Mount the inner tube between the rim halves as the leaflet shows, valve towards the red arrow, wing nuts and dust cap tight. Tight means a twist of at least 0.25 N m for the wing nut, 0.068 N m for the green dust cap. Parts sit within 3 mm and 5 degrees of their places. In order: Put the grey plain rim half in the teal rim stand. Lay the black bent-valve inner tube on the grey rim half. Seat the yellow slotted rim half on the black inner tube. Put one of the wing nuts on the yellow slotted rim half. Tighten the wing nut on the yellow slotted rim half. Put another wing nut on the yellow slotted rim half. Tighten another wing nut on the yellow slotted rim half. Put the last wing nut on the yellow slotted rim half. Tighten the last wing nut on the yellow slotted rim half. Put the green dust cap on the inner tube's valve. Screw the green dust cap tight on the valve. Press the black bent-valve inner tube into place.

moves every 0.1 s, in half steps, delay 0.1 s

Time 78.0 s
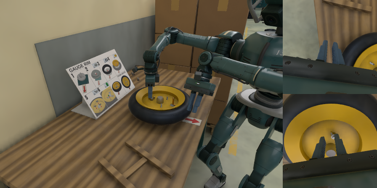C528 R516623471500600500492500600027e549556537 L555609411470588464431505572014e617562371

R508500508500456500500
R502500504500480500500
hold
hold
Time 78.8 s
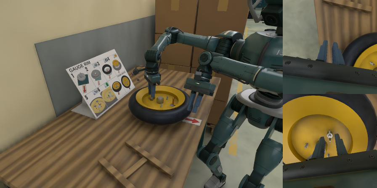C528 R518623473500600500470500595027e550556539 L555609411470588464431505572014e617562371

R502508500500562500500
R502518500500544498500
R500526500
R500528500
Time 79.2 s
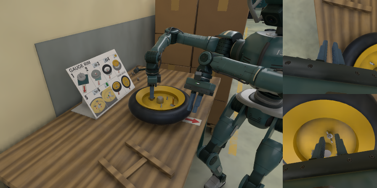C528 R518625473501600500507500600027e550557538 L555609411470588464431505572014e617562371

R500522500500500500473
R500512500
hold
hold
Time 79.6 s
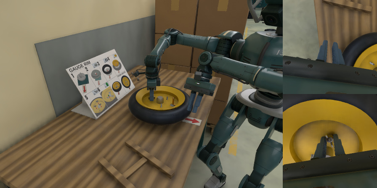C528 R518629473501600500507500600017e549558538 L555609411470588464431505572014e617562371

R500502500500506500500
R500502500500544500500e500492498
R500502500500584500500
R500502500500590500500
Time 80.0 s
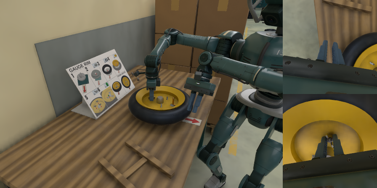C528 R518629473501600500519500598017e549558538 L555609411470588464431505572014e617562371

R500502500498574500500
R500502500498566502500
R500502500500564500500
R500502500500562500500
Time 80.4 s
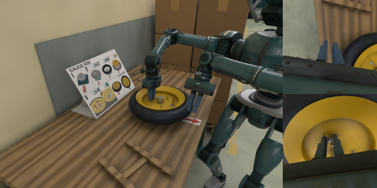C528 R518629473500600500573500568017e549558538 L555609411470588464431505572014e617562371

R500502500500564500500e500494498
R500502500498564500500
R500502500500562500500
R500502500500548500500
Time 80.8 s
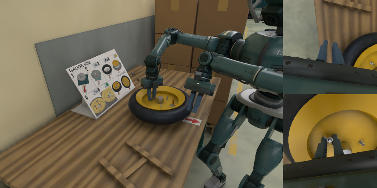C528 R518629473500600500594500535017e549557538 L555609411470588464431505572014e617562371

R500500500500486500500
hold
hold
hold
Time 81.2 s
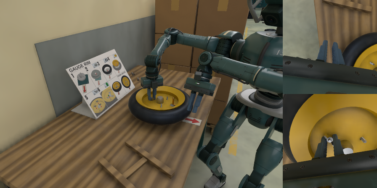C528 R518629473500600500595500530017e549557538 L555609411470588464431505572014e617562371

hold
R500500500500498500510
hold
hold
hold
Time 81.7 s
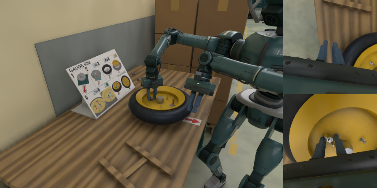C528 R518629473500600500595500531027e549557538 L555609411470588464431505572014e617562371

R500498500
R500490500
R500474500
R500454500
R500438500
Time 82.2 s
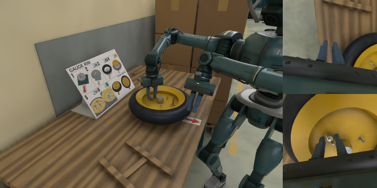C528 R518627473500600500595500531027e550557538 L555609411470588464431505572014e617562371

R500432500
R500436500e506480504
R500454500e504480500
R500472500
